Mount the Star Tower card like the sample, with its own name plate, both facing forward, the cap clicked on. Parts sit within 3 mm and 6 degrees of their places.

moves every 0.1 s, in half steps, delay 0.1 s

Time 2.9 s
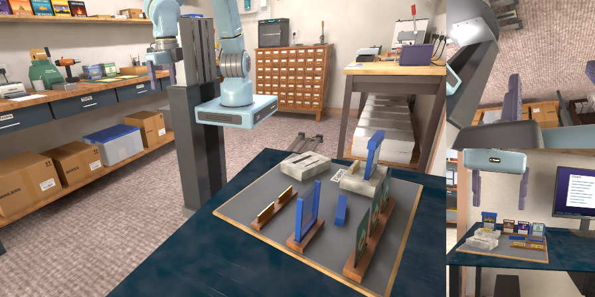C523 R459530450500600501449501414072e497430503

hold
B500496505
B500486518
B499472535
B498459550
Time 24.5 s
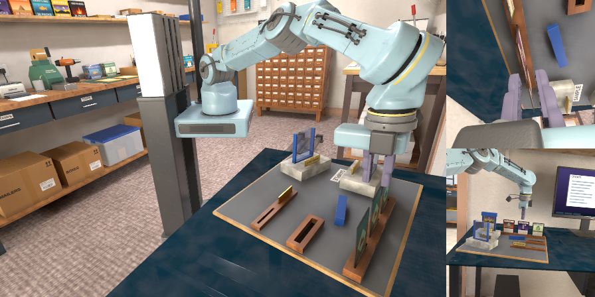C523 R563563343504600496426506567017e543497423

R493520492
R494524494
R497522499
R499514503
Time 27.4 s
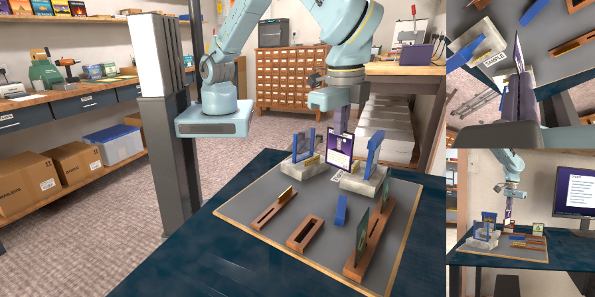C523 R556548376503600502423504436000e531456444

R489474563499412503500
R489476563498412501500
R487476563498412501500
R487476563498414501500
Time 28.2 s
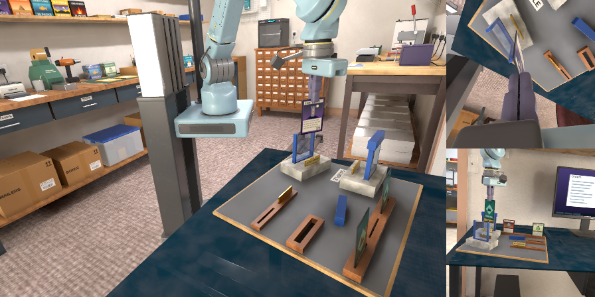C523 R551538402500600501536501407000e517440459

R495500531500480500500
R497510518
hold
R499504503
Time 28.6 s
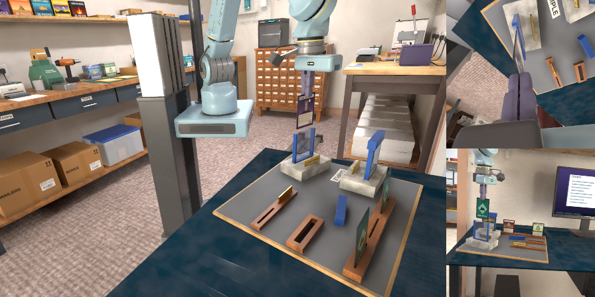C523 R550538409500600500554500416000e515436463

hold
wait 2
R502502499
R504504499500498500500
R502506499
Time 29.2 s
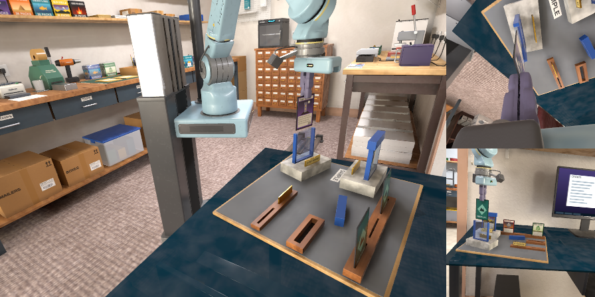C523 R550538409500600501553501415000e515437463

R500508500
R500510500
R500510500
R501510502
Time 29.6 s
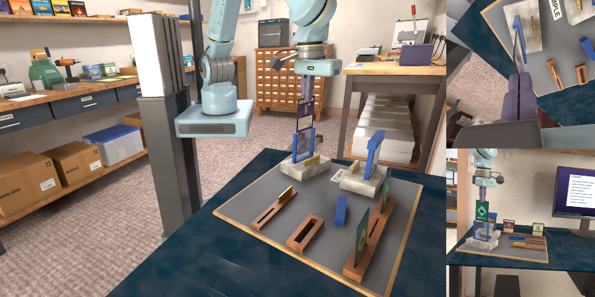C523 R550540409500600501554501416000e516437462

R500508500
hold
hold
R500500500
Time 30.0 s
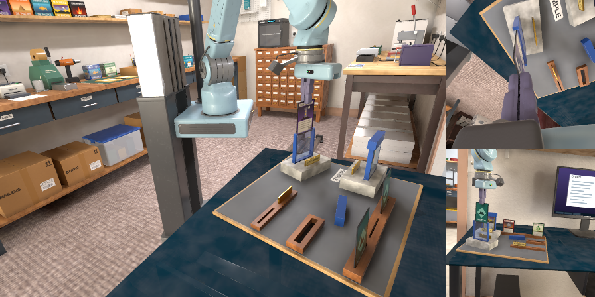C523 R550542409500600501554501416000e516438461

hold
R501502502
R501516502
R500530500
R500542500
R500546500
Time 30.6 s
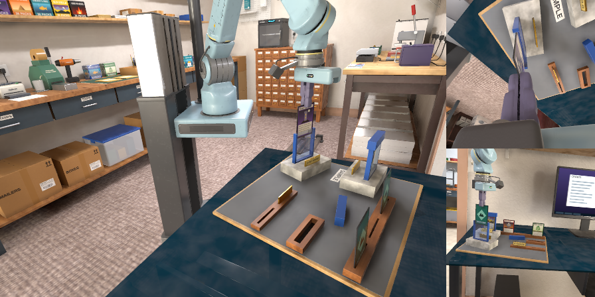C523 R550545409500600501554501416000e517439459

R500548500
R500546500
R500542500
R500534500
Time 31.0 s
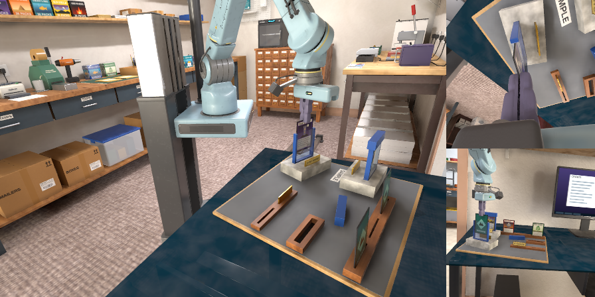C523 R550555410500600501554501416000e520443454

R500520500
R500508500500500500510
R500502500500500500506
hold
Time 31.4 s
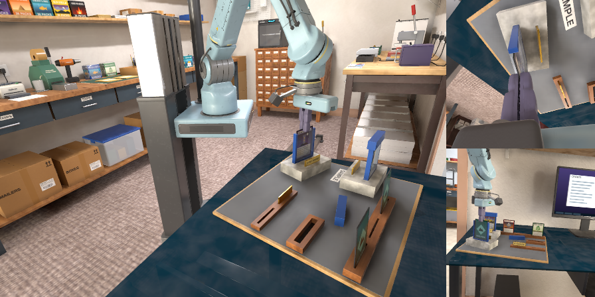C523 R550560410500600501554501416011e521445451

hold
hold
hold
R498486501
R498472494499500498524
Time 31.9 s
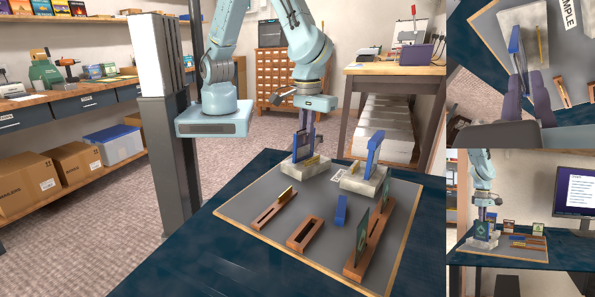C523 R550560410500600501554501416012e521445451

R500478468503492495500
R503498438506484492500
R504520415511478488500
R503532406514472485500
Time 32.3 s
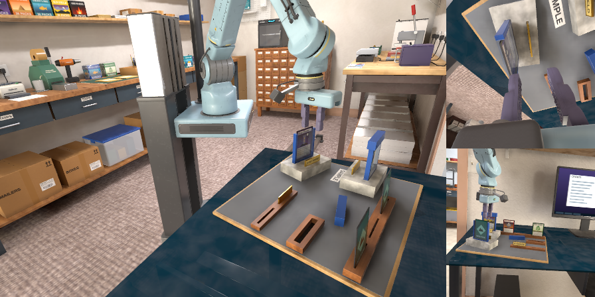C523 R550557403503600503559500419036e518446448

R504540402514468485500
R504544402514468485500
R502546409515472487500
R502544417515474487500
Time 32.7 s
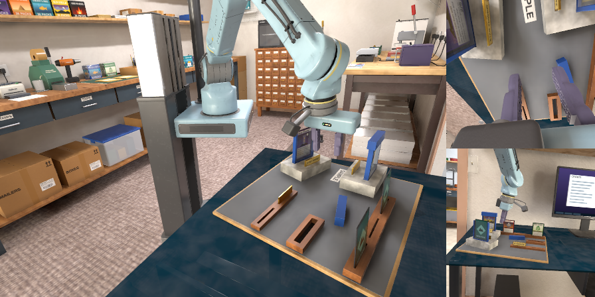C523 R551565381512598515576501435036e511464428

R503542425513476489500
R502538436512480492500
R503534444509482495500
R502532455505490496500
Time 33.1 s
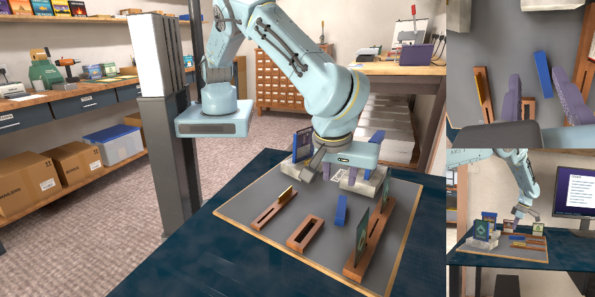C523 R552574365516595528586501449036e511488415

R503526470
R499514485
hold
R499500498
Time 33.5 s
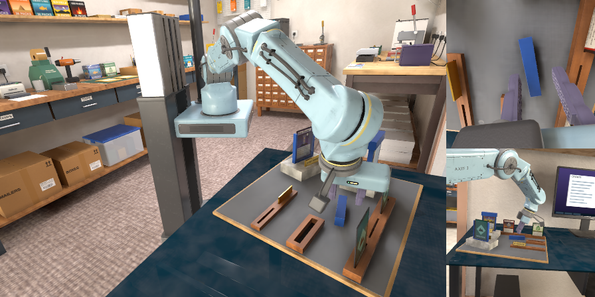C523 R552579358516593532588500453036e513501411

hold
R500500500
R501502502
R505514503500498500500
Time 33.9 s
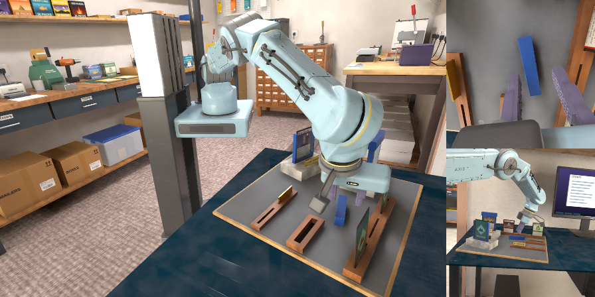C523 R552579358516594531588500453036e513501411

R507526502
R506532500
R504528501
R503518501
